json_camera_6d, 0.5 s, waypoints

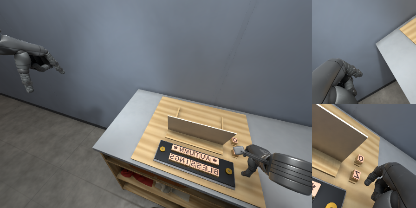R 353 237 505, -2 73 68, 50 -58 64, 46, tips 15 5 122, 15 88 123, 6 44 74, -10 40 66, -21 39 59. L -349 -83 410, 0 74 67, -29 65 -71, 70, tips 15 13 123, 15 -101 125, 7 -43 74, -10 -40 66, -22 -40 59. Base. Head 7 42. Camera 1489, 0 -74 -67
{"right": {"position": [0.353, 0.237, 0.505], "rotation": [-0.867, -0.353, 0.352, 0.498, -0.584, 0.641], "gripper": 0.046, "thumb": [0.015, 0.005, 0.122], "index": [0.015, 0.088, 0.123], "middle": [0.006, 0.044, 0.074], "ring": [-0.010, 0.040, 0.066], "little": [-0.021, 0.039, 0.059]}, "left": {"position": [-0.349, -0.083, 0.410], "rotation": [0.957, 0.195, -0.215, -0.290, 0.646, -0.706], "gripper": 0.070, "thumb": [0.015, 0.013, 0.123], "index": [0.015, -0.101, 0.125], "middle": [0.007, -0.043, 0.074], "ring": [-0.010, -0.040, 0.066], "little": [-0.022, -0.040, 0.059]}, "base": [0.000, 0.000, 0.000], "head": [0.120, 0.739]}

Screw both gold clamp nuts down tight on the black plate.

{"right": {"position": [0.404, 0.218, 0.485], "rotation": [-0.867, -0.340, 0.365, 0.498, -0.585, 0.640], "gripper": 0.071, "thumb": [0.015, -0.012, 0.123], "index": [0.016, 0.105, 0.124], "middle": [0.006, 0.044, 0.074], "ring": [-0.010, 0.040, 0.066], "little": [-0.021, 0.039, 0.059]}, "left": {"position": [-0.349, -0.083, 0.409], "rotation": [0.957, 0.195, -0.215, -0.290, 0.646, -0.706], "gripper": 0.070, "thumb": [0.015, 0.012, 0.123], "index": [0.015, -0.105, 0.123], "middle": [0.006, -0.043, 0.074], "ring": [-0.010, -0.040, 0.066], "little": [-0.021, -0.040, 0.059]}, "base": [0.000, 0.000, 0.000], "head": [0.120, 0.739]}
